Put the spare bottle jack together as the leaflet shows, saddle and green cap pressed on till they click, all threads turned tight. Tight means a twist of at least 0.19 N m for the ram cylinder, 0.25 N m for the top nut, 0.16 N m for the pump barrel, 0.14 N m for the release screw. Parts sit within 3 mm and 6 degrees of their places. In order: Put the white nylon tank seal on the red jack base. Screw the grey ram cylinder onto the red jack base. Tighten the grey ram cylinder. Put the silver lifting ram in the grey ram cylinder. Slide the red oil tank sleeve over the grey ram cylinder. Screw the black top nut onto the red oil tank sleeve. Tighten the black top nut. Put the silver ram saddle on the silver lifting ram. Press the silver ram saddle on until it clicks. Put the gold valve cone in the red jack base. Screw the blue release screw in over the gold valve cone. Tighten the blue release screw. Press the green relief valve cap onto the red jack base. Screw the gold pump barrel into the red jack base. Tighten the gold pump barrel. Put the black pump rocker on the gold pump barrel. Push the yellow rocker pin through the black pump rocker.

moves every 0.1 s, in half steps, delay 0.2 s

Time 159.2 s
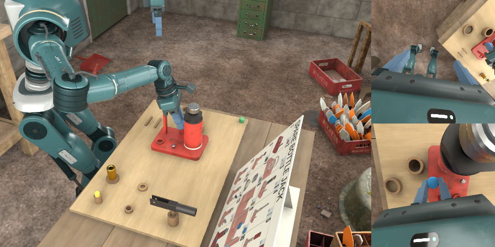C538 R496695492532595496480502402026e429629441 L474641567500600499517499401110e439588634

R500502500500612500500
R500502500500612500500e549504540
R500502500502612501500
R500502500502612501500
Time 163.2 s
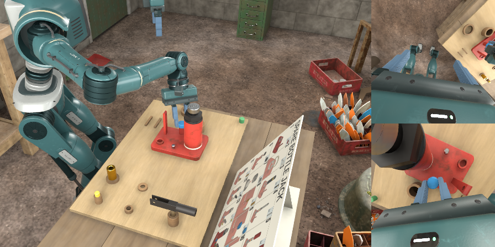C538 R496696492505596471401500485026e445631453 L474641567500600499517499401110e439588634

R501500503501562498500
R502500501501536498500
R500500500
hold
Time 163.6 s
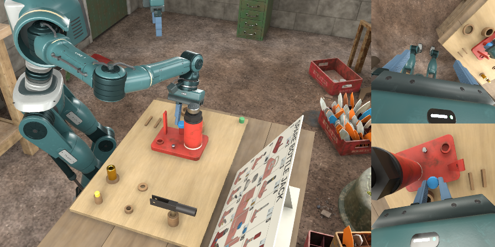C538 R496696492486596474411499546027e449632458 L474641567501600499517499401110e439588634

hold
R500500500498502499510
hold
hold
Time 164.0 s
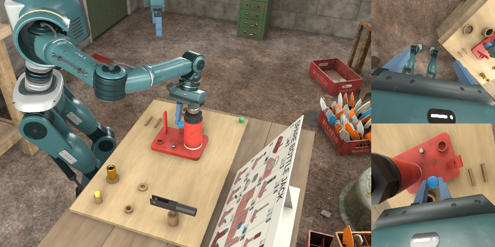C538 R496696492484596475414499551026e449632458 L474641567500600499517499401110e439588634

hold
hold
hold
R500482500
R500462500
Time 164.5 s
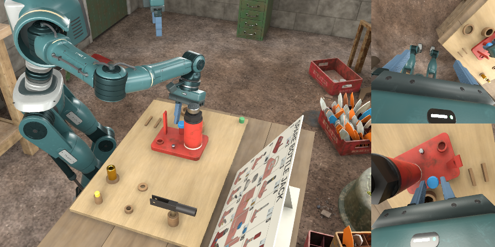C538 R496696492484595475414500552036e449632458 L474641567500600499517499401110e439588634

R500440500
R500422500
R500404500e499452497 Le500502500
R504402501500496500500e502432505
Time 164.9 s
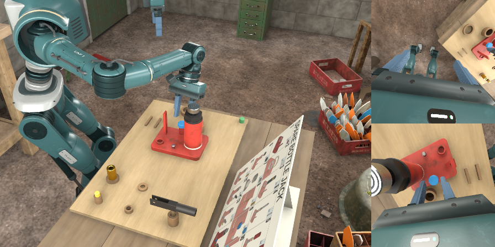C538 R496686492485596475414500552036e449630457 L474641567500600499517499401110e439588634

R527434508500474500500e511446517
R552478516502450501500e523474530
R574514524502430501500
R587534529503420499500
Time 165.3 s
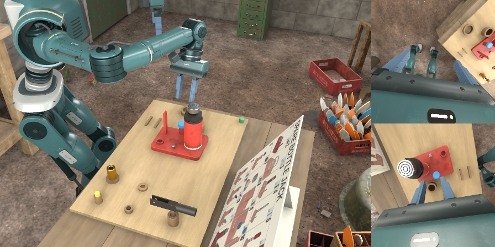C538 R500670494489596474408500540036e449618458 L474641567501600499517499401110e439588634

R590544532503416499500
R590550532503414499500
R590552534503414499500
R588552533502414501500
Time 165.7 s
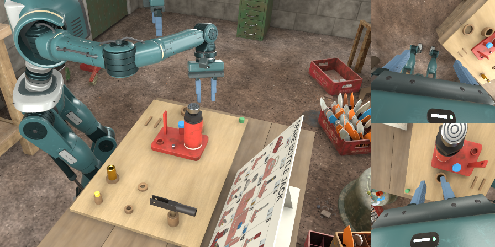C538 R519677500506596474402501481036e456619467 L474641567501600499517499401110e439588634

R585554535502414501500
R583556536503414499500
R577554534503420499500
R570552531502426501500
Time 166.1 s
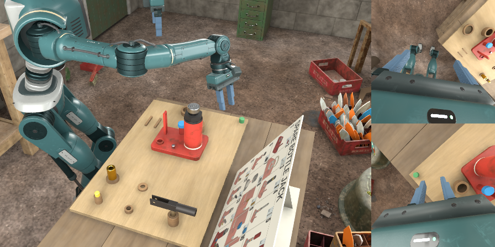C538 R537688507520597483432501427036e462625477 L474641567501600499517499401110e439588634

R547542522502446501500
R525530512500466500500
R511516504501484498500
R504506501501494498500
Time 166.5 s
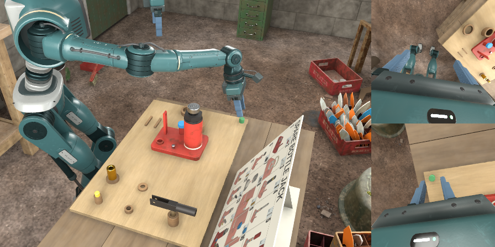C538 R550698512525597495473502404036e466632489 L474641567500600499517499401110e439588634

hold
hold
hold
R500506500
R499514502499500502500
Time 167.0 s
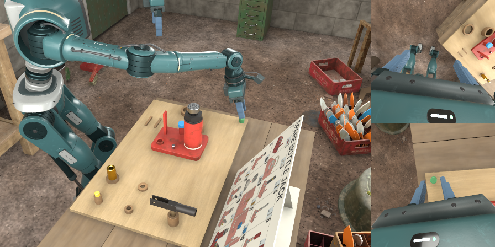C538 R550699512526596496478502403036e466633491 L474641567500600499517499401110e439588634

R499520502
R499522502
R501522498
R501522498
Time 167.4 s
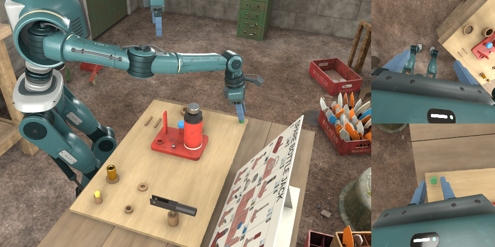C538 R550702513525597496478502403036e466635492 L474641567500600499517499401110e439588634

R500516500
R499510502
hold
hold
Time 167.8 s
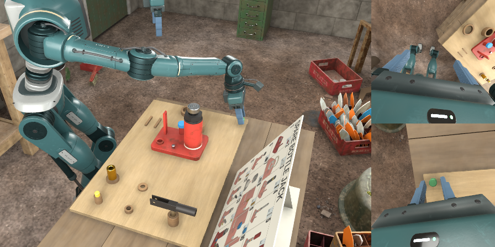C538 R550706512525597496477502403036e466637493 L474641567500600499517499401110e439588634

R500500500500500500464
hold
hold
hold
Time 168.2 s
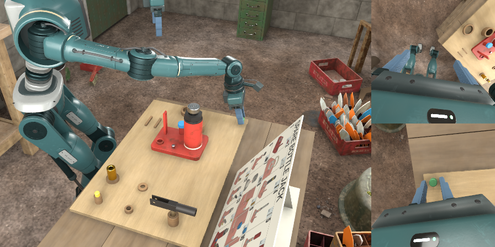C538 R550707512526597496477502403027e466637493 L474641567500600499517499401110e439588634

hold
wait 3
R500488500
R499474497
R493452495500498500500
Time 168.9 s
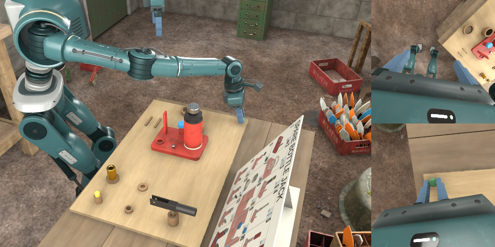C538 R550707512525597496477502403018e466637493 L474641567500600499517499401110e439588634

R485434490500494500500
R467422479500494500500
R452416469502494501500
R442418461502492501500
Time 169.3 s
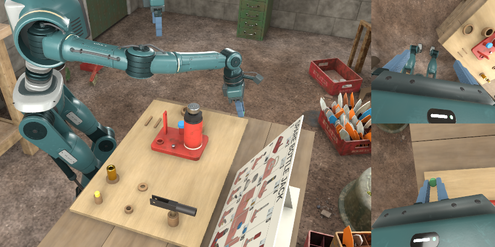C538 R549697511526597496480502402018e465632487 L474641567500600499517499401110e439588634

R438424459501492503500
R435430458499492502500
R431432457499494502500
R428434453501494503500
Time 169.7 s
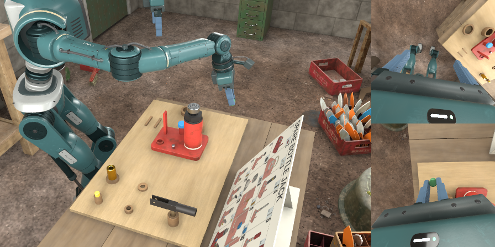C538 R537679504527596498485503401018e457623469 L474641567500600499517499401110e439588634

R429438451501492503500
R425442450499492502500
R423448449499492502500
R419460448499492502500
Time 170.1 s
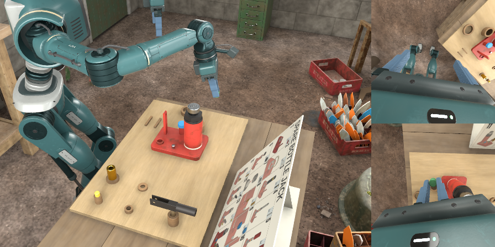C538 R522664494527596500490502400018e445619454 L474641567500600499517499401110e439588634

R416478445502494501500
R418512445501494503500
R427544451499492502500
R444574462499492502500
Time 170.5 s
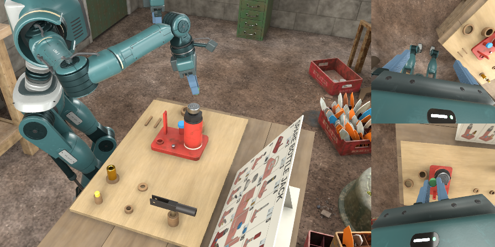C538 R505656483527596501496502400018e430620442 L474641567500600499517499401110e439588634

R459592474500492500500
R472600483500492500500
R483602489500494500500
R490600492500494500500
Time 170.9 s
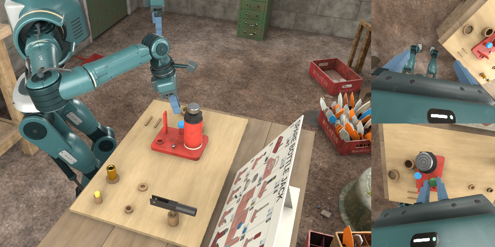C538 R492670474527596502501501400018e414625435 L474641567500600499517499401110e439588634

R495592496500494500500
R497568497500494500500
R498542499
R499520502
